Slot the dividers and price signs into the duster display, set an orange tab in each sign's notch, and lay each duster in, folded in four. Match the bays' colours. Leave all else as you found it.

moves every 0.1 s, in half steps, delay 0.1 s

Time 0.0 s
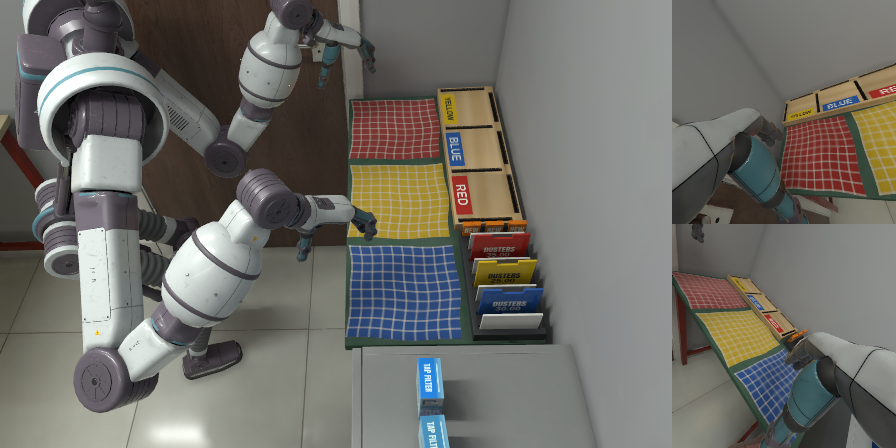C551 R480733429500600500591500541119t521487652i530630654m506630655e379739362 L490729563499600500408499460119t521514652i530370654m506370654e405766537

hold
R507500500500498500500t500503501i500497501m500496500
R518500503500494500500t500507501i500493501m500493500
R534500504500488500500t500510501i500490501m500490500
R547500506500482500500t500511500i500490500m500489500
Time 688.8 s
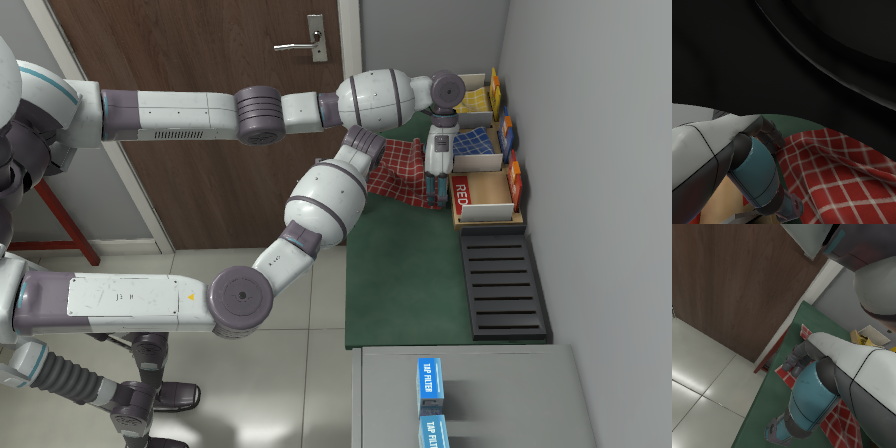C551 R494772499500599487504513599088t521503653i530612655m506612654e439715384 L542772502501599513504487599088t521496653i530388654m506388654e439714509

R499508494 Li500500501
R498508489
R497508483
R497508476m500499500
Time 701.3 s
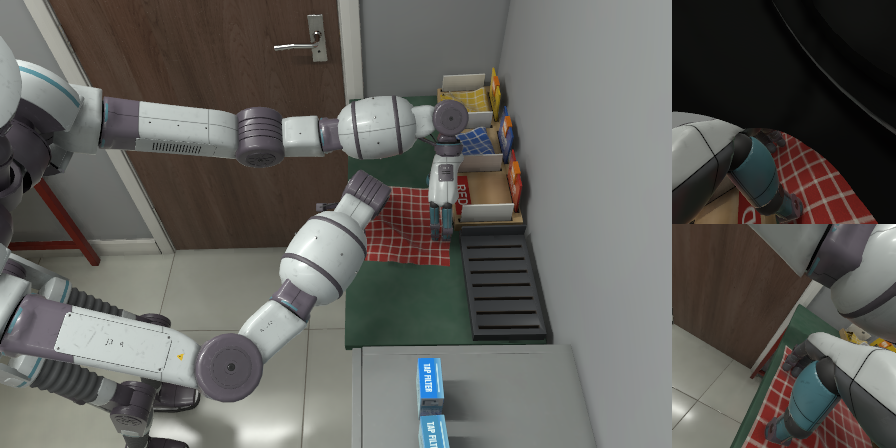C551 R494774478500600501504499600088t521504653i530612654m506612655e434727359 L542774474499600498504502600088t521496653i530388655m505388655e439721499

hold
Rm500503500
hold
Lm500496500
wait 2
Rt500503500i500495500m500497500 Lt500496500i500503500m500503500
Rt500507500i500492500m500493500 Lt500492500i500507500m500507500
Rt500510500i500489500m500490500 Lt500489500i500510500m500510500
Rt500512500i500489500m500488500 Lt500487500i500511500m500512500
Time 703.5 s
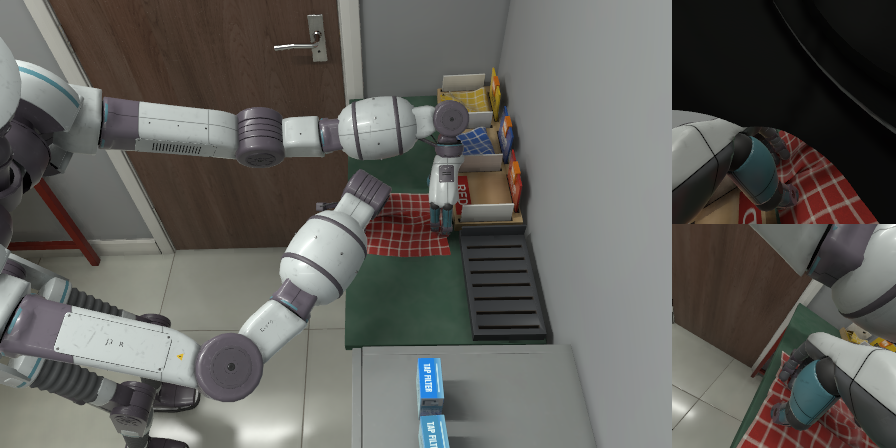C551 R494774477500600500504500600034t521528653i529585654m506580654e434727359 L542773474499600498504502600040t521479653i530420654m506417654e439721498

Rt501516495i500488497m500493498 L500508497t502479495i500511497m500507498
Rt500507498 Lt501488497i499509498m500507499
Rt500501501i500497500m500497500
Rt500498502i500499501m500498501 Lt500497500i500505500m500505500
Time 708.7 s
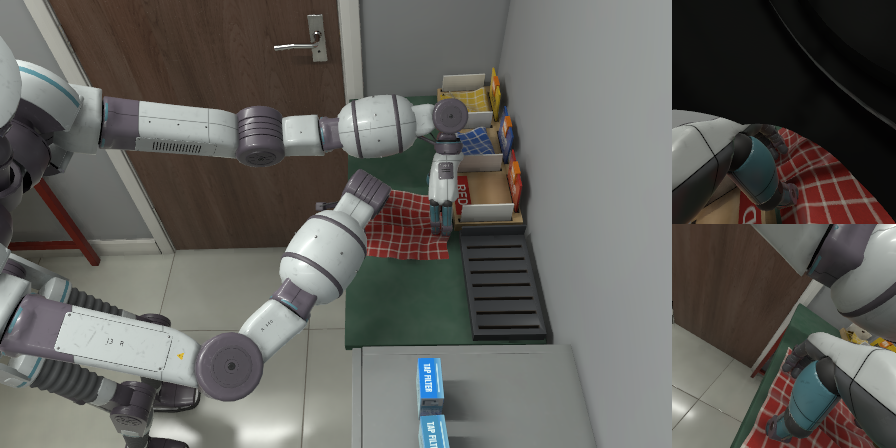C551 R494774478500600501504499600081t521508653i529610654m506609655e434727359 L542773474500600493504507600053t522479653i529405654m506405654e439721499

L502506504482500502500t500510500i500492500m500492500
L501508506484500501500t500516500i500490500m500490500
L500510507490500500500t500521500i500489500m500489500
L500512510t499524499i500490500m500490500
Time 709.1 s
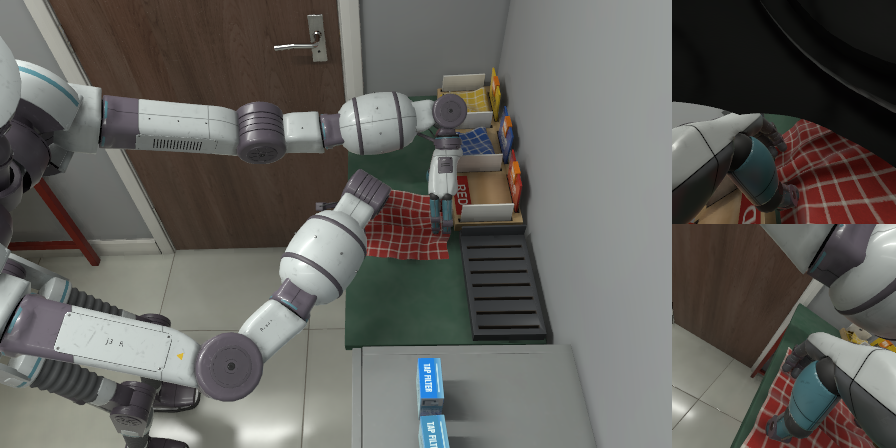C551 R494774478500600501504499600081t521508653i529610654m506609655e434727359 L542772474499598481504519598063t522481653i530397654m506398655e440718500

Rm500499500 L501512516t499526499i500494500
L501514523t499525498
Ri500499500 L500516527t499523497
L501516530t500521497
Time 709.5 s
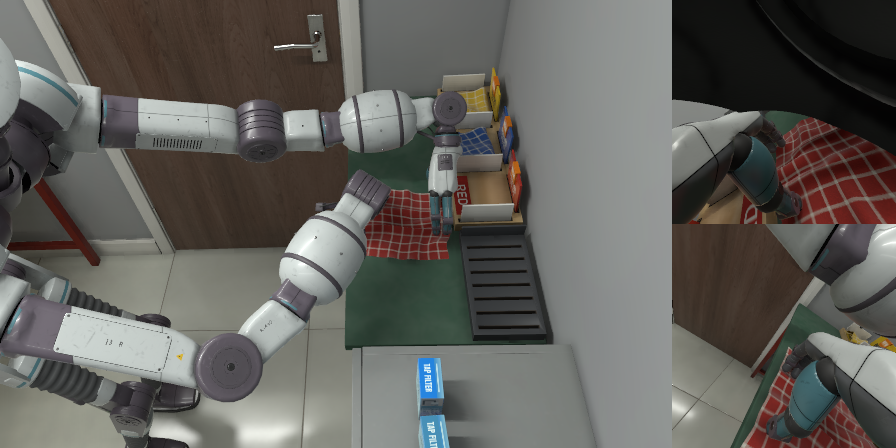C551 R494774477500600501504499600080t521509653i529610654m506608655e434727359 L542771476500598480504520598084t521493654i530388655m506388655e440717500

L502516531
Rt500501500 L502516531
L501516530
L499516529t500513497
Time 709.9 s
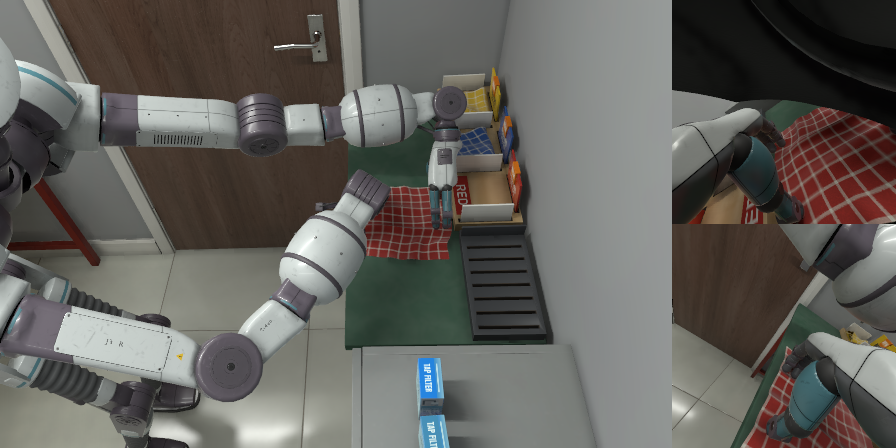C551 R494774477500600501504499600080t521508653i529609654m506608655e434727359 L543771480500598480504520598091t521500653i530388655m506388654e441714502

L499514526t501512497
L499514522
L500514517t501511498
L500512514t501510498
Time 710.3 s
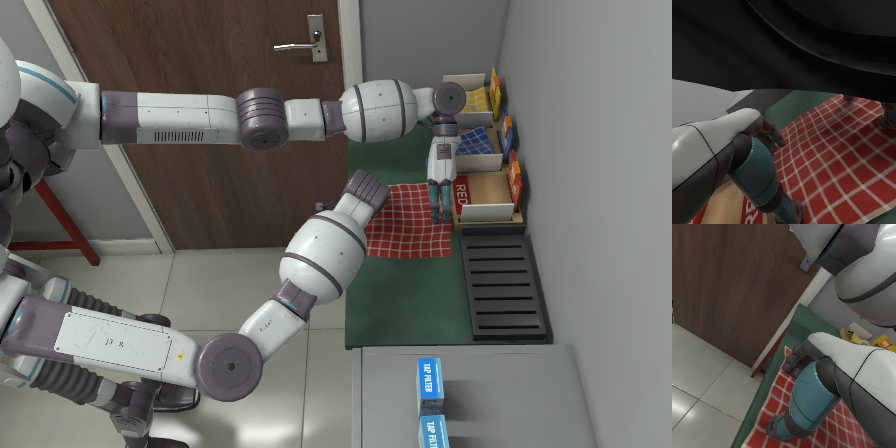C551 R494774477500600501504499600080t521508653i529609654m506608655e434727359 L543771484500598480504520598092t521500652i530388655m506388654e442711503

Lt501508498
Lt501506498
Lt502505499
Lt502504499
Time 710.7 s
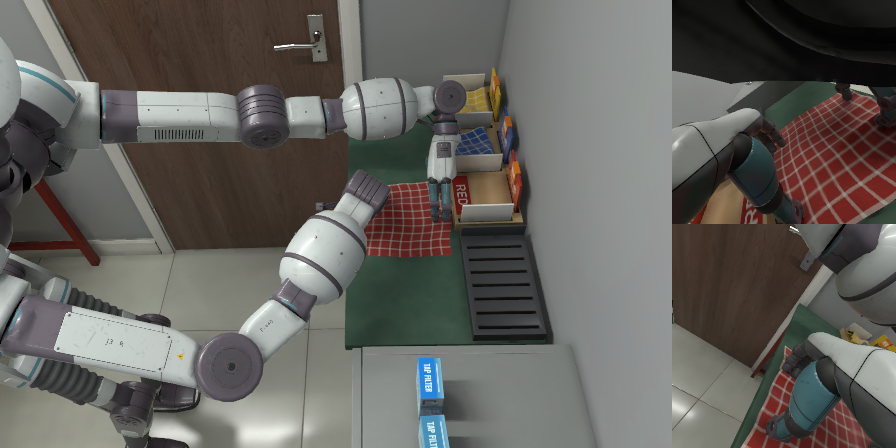C551 R494774478500600501504499600080t521508653i529609654m506608654e434727359 L543771486500598480504520598092t521500652i530388655m506388654e442710503

R502504501 L499508504t502504499
R502498501 L499504504t502503499
R502492501 L498498503
R502486501 L498492503
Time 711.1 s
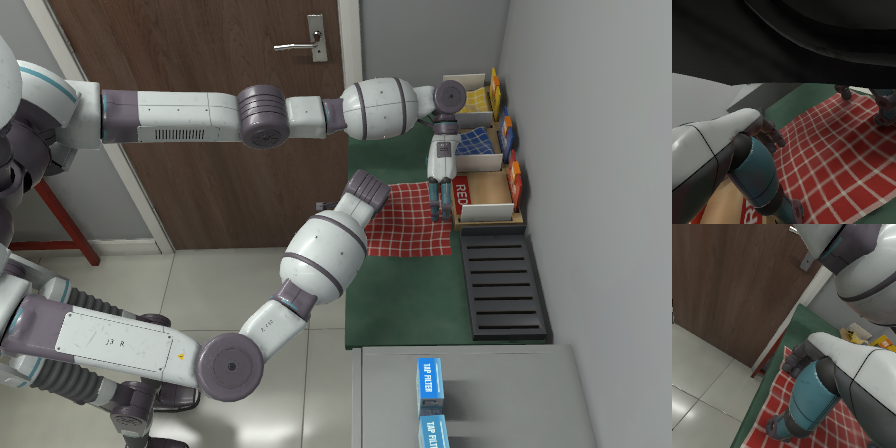C551 R494774478500600501504499600079t521509653i529609654m506608655e434727359 L543771486499598480504520598092t522500651i530388655m506388654e442710503

R500484500t500497500i500501500m500503500 L499488502t500498501
Rt500495500i500503500m500505500 Lt499494502
Rt500495500m500504500 Lt499494502
Lt499497502
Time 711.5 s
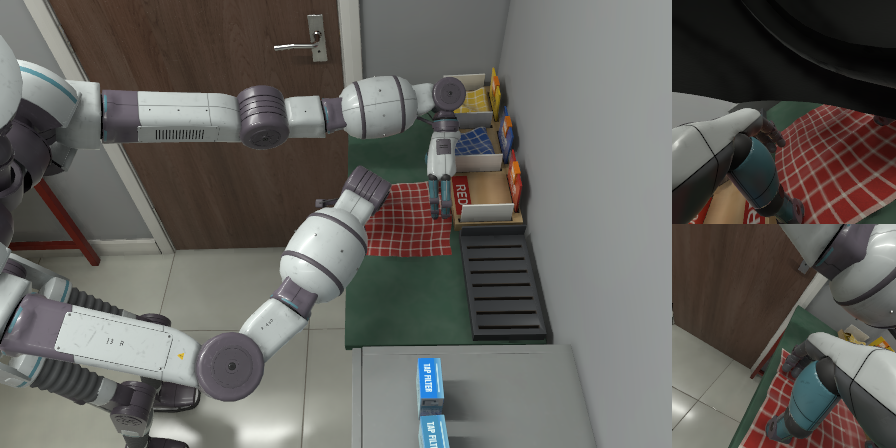C551 R494771478500600501504499600085t521506653i530611654m506611655e434726359 L543769486499598479504521598090t522498652i530388655m506388654e441711504

hold
hold
R500500503t500501500i500498500m500499500 L500500497t500499500i500501500m500501500
R499500504t500504500i500494500m500495500 L499500494503500500500t500495500i500505500m500505500
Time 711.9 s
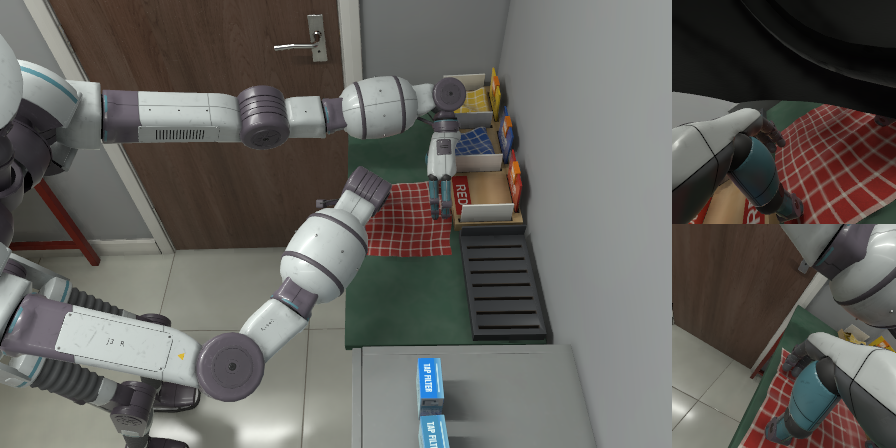C551 R495771478500600501504499600087t521504653i530612654m506612655e434726358 L543769486499598479504521598088t522497653i530388655m506388654e441711504

R500500507t500508500i500491500m500492500 L500500493504500501500t500492500i500508500m500508500
R500500507t500510500i500489500m500490500 L499500492506500499500t500490500i500510500m500510500
R501498508t500511500i500489500m500489500 L499498487507500500500t500491500i500505500m500505500
R500498510t500510500i500495500m500494500 L499502487507500500500t500497500i500505500m500505500
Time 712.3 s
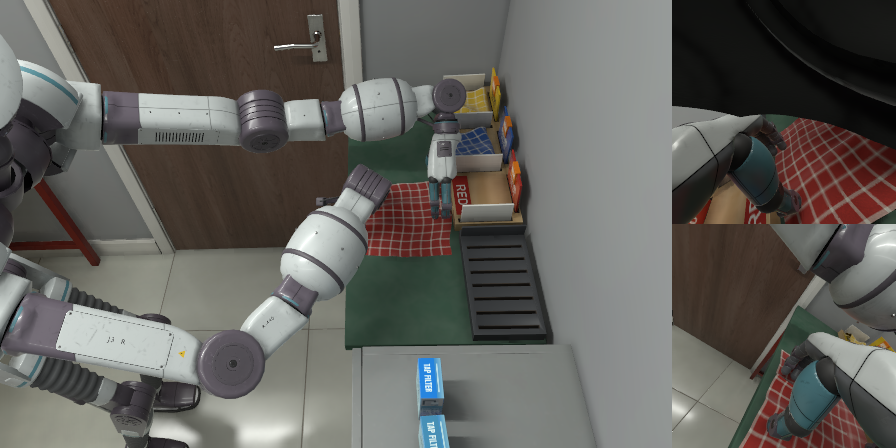C551 R495771479500600501504499600069t521513653i529601654m506603655e434726360 L543769485500599483504517598070t522488653i530397655m506397655e440713504

R500498510t500503500i500495500m500495500 L500500486507500500500t500497500
R499500509t500502500m500496500 L499502487508500499500t500499500m500502500
R499502509t500503500 L499500487508500499500t500491499i500507499m500503499
R500504507t500505499i500497500 L499500487507500500500t500499500i500501500m500501500
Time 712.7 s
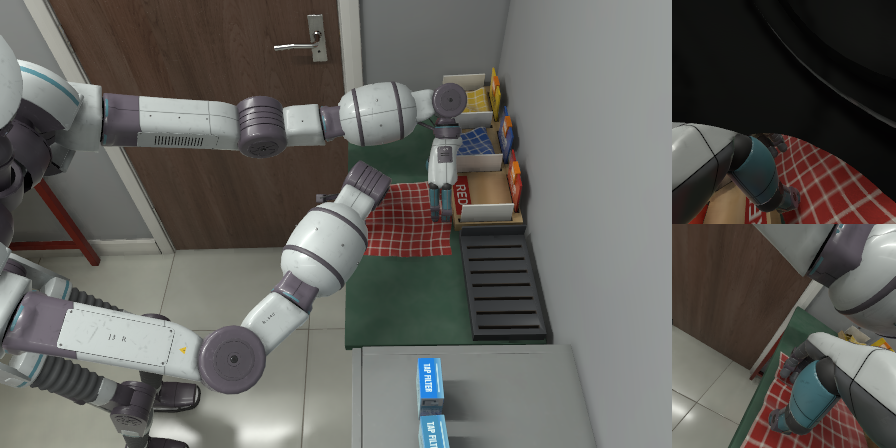C551 R495771481500600501504499600056t521519653i529595654m506595655e435726362 L543769482500599489504511599063t522484653i530401655m506400655e439717503

R500506507t500501500i500499500 L499502487507500500500i500499500
R501506506t500501500m500499500 L498506489507500500500
R500508503t500499500m500500499 L499510492506500499500
R502508501m500500499 L501512496506500499500
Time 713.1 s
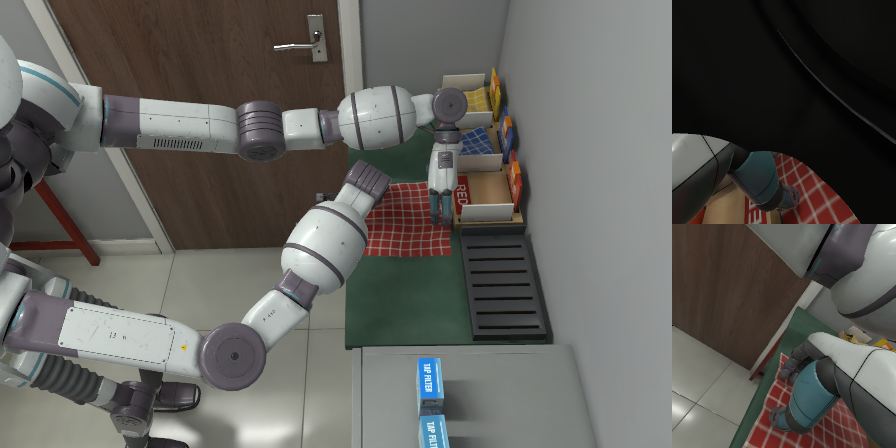C551 R495772482500600501504499600052t521522653i529594654m506594655e435726363 L542770480500600495504505600061t522483653i530401654m506401655e439719502

R500506500m500501500 L501510498
R500504500 L500508500
hold
hold
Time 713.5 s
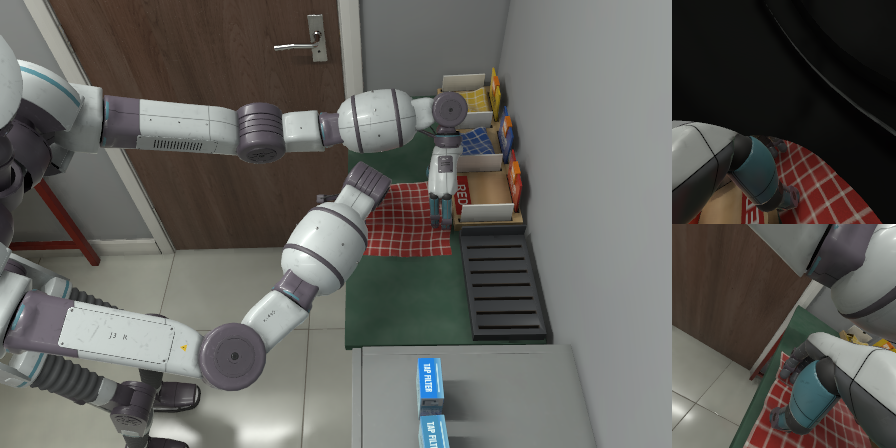C551 R495773482500600501504499600052t521522653i529594654m506595654e434726363 L542772480500600497504503600061t522483653i530401654m506401655e439720501

Rm500499500
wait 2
R500502500 L500504500
R500506500 L500506500
R500508500 L500508500
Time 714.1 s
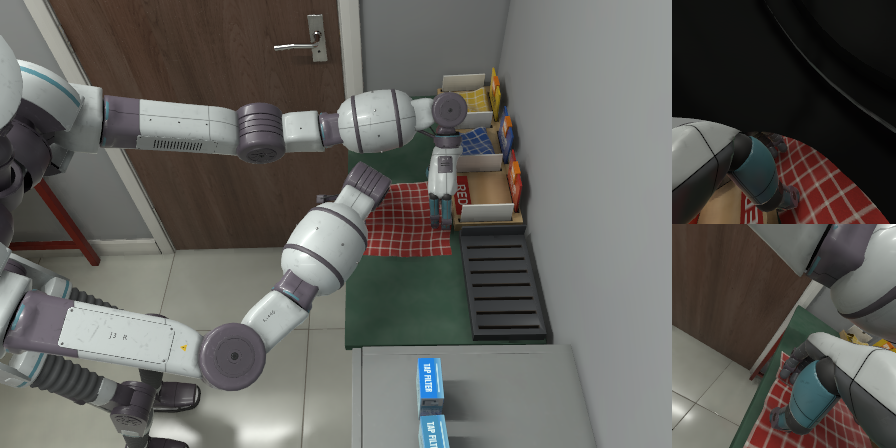C551 R495773483500600501504499600052t521522653i529594654m506594654e434727363 L542773480500600497504503600061t522483653i530401654m506401655e438720501

R500506500 L501506498
R500508500 L500508500
hold
Lt499500500
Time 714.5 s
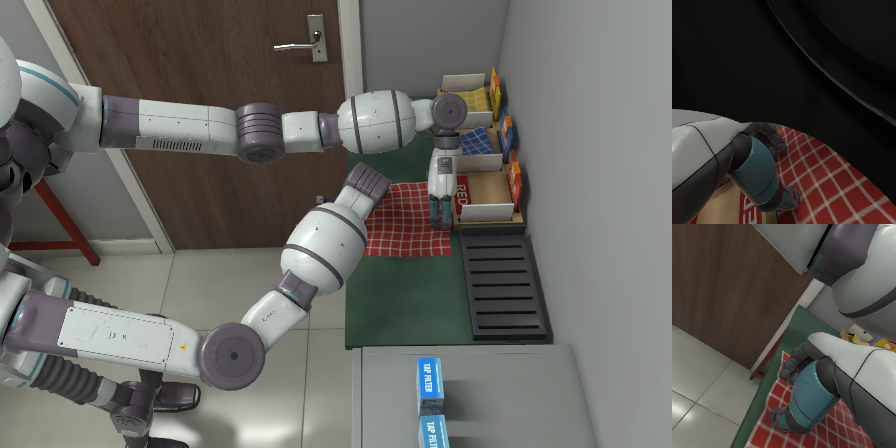C551 R494774483500600501504499600052t521522653i529594654m506594654e434727364 L542773480500600497504503600062t522483653i530401654m506401655e439720501

Rt501500501
hold
L502508501
hold
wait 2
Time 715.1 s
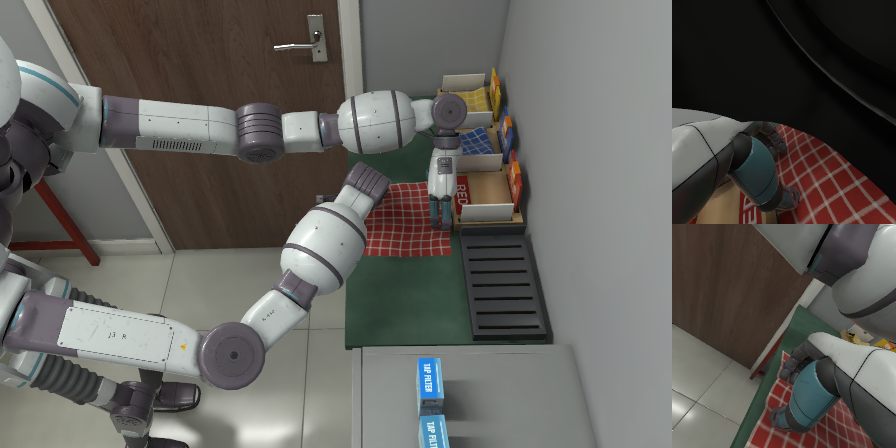C551 R494774483500600500504500600051t521522654i529594654m506594654e434727364 L542773480500600497504503600062t521483653i530401654m506401655e439720501

R502508501500502500500 L500508500502500501500
R502508501497502500500 L500508500504500501500
R500508500497500500500
L502508501
L502508501502500501500
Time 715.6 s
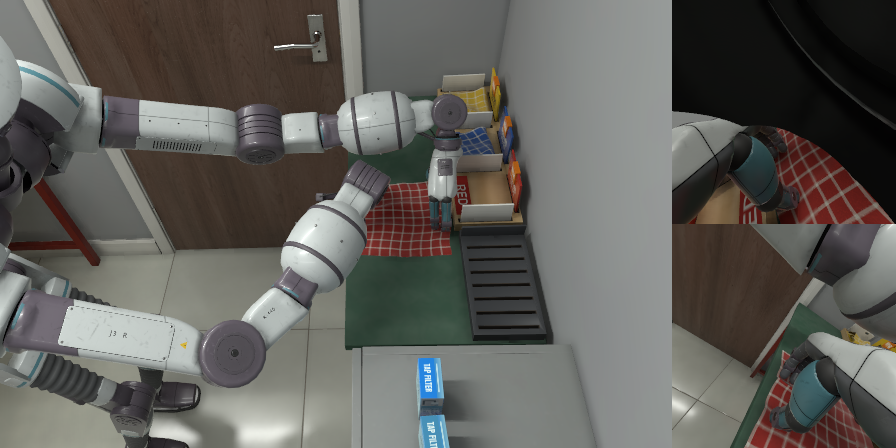C551 R495774483500600499504501600052t521522654i529594654m506594654e435726364 L542773480500600499504501600062t521483653i530401654m506401654e438720501

Rt501500499
Ri501501500
Ri501501501 Lm499499501
Rm500501500
hold
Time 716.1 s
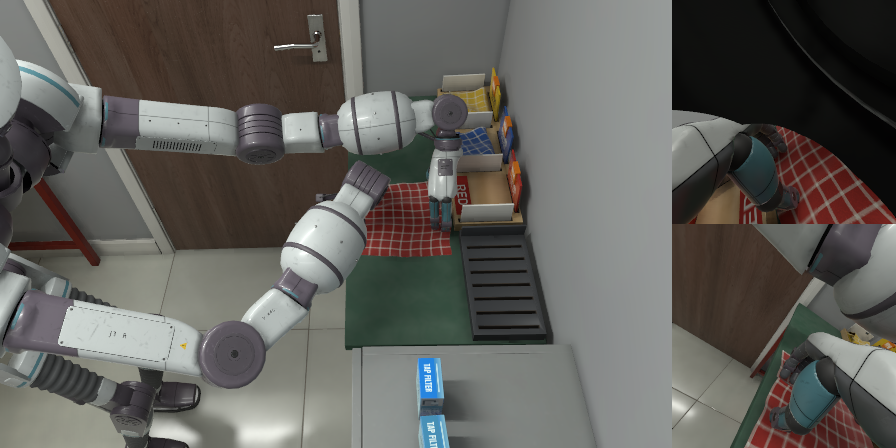C551 R495774483500600499504501600052t522522653i530594654m506594654e434726364 L542773479500600500504500600062t521483653i530401654m506401654e439720501

Lt501500500
Rt499500500
Rm500499500
L502508501500500500500
L500508503499500502500m499498501
R500508500500500500500i501502500 L500508503499500502500t500499500
Lm500498501
